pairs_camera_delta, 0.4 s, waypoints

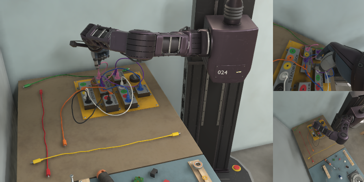R -158 -110 1410, 1 84 55, 16 -54 83, 11, tips 12 23 105, 13 56 105, 5 37 63, -9 34 55, -18 33 50. Base. Camera 829, -1 -84 -55

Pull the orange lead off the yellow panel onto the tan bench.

position x=-8 y=+95 z=+58 rotation rx=-0.6 ry=+2.6 rz=-10.4 grip=-1 thumb thumb_x=+0 thumb_y=+0 thumb_z=-1 index index_x=+1 index_y=+0 index_z=+0 middle middle_x=+0 middle_y=+0 middle_z=+0 ring ring_x=+0 ring_y=+0 ring_z=+0 little little_x=+1 little_y=+0 little_z=+0 | base forward=+0 left=+0 turn_left=+0.0
